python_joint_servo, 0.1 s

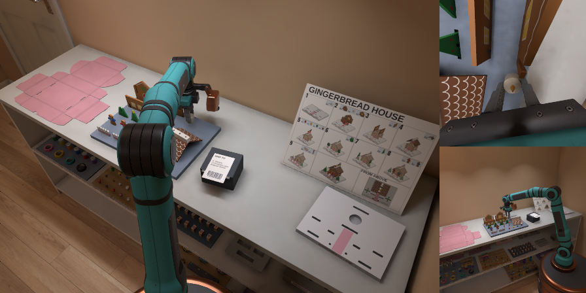R joints -12 13 96 0 71 99, 760 150 47, 0 0 -100, 100 6 0, 34. Camera -227 -277 959, 66 21 -72, 25 -97 -5
arm.servo_j([-0.212, 0.228, 1.672, -0.002, 1.238, 1.727])
arm.gripper.move(0.034)

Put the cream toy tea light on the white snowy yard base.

arm.servo_j([-0.198, 0.204, 1.650, -0.002, 1.284, 1.712])
arm.gripper.move(0.000)
